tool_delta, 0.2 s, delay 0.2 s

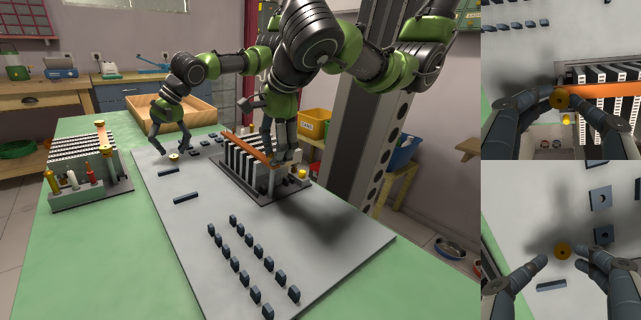R -201 296 612, 0 100 0, 91 0 41, 36, tips 0 -27 145, 12 26 147, -12 26 147. L 77 217 428, 2 100 -2, -38 2 93, 18, tips 0 18 145, 12 -18 146, -12 -17 147. Base. Camera 348, 1 47 88, 100 -2 0

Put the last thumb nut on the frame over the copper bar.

R500500519500500499501t500500500i500500500m500500500 L500500501500500500485t500492498i500507498m500509497 B500500500
